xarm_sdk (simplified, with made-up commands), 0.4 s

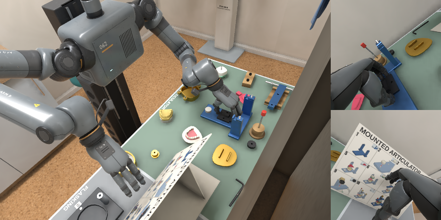R 467 -359 199, -1 0 -100, 98 -17 -1, 96, tips 17 -13 122, 29 106 123, 6 107 125, -18 107 121. L 567 92 37, 1 0 -100, -100 -3 -1, 50, tips 16 -12 123, 26 -79 125, 6 -78 125, -13 -41 59. Base. Camera 789 -472 766, -47 47 -75, 80 59 -14
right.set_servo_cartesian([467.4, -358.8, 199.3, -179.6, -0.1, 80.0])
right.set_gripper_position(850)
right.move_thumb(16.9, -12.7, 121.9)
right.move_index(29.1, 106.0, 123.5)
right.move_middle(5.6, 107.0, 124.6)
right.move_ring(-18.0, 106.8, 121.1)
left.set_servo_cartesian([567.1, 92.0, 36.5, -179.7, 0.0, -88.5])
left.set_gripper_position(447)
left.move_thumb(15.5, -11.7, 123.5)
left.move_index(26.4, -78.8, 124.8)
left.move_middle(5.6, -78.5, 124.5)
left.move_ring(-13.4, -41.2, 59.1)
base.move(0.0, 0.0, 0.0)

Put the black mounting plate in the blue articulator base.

left.set_servo_cartesian([567.2, 91.8, 30.5, -179.6, 0.0, -88.5])
left.set_gripper_position(317)
left.move_thumb(17.0, -16.1, 123.5)
left.move_index(26.4, -76.4, 124.7)
left.move_middle(5.6, -75.7, 124.3)
left.move_ring(-13.2, -41.3, 59.1)
